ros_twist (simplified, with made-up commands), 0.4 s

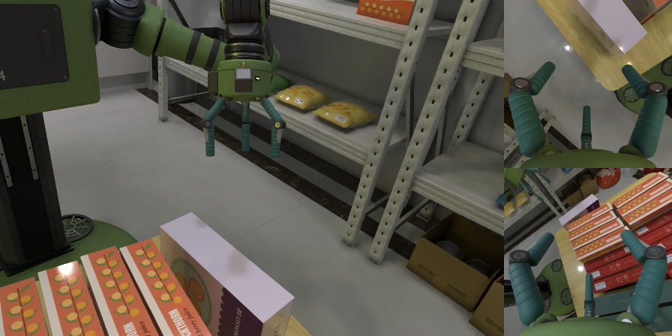R 515 -229 854, 27 84 -47, 96 -22 16, 102. L 468 215 768, 34 -20 -92, -31 -95 9, 102. Camera 834 -163 1054, -58 64 -51, 69 72 12

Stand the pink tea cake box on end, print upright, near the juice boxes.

right_twist: {linear: {x: 0.000, y: 0.000, z: 0.000}, angular: {x: 0.00, y: 0.00, z: 0.00}}
right_gripper: {position: 0.102}
left_twist: {linear: {x: 0.113, y: -0.143, z: -0.052}, angular: {x: 0.20, y: 0.53, z: 0.43}}
left_gripper: {position: 0.102}
